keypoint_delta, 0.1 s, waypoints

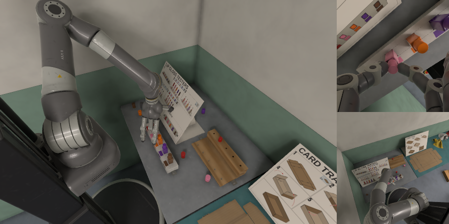R -95 727 603, -1 100 -6, -27 -6 -96, 14, tips 0 -20 175, 30 102 174, 0 17 177, -30 95 176. Base. Camera 831, -2 72 70, 100 3 0

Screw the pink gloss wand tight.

R501500499497498486499500514t500511496i500506496m500484493r500501500 B500500500
